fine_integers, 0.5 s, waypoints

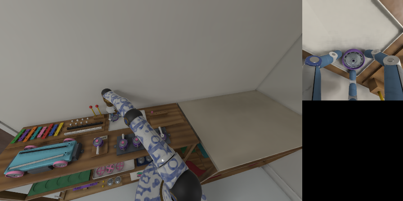R 636 312 803, -1 1 -100, -9 100 1, 60, tips 0 -37 147, 34 20 147, -33 19 147. Base. Camera 22 132 1486, 73 -17 -66, -22 -98 0
63554,31173,80281,1356,-31249,-162,6000,0,-3683,14699,3381,1954,14656,-3287,1932,14692,0,0,0

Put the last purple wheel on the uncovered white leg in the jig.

63571,31242,80000,1354,-31257,-171,3529,0,-2310,14433,1998,1179,14392,-1797,1011,14343,7,6,0
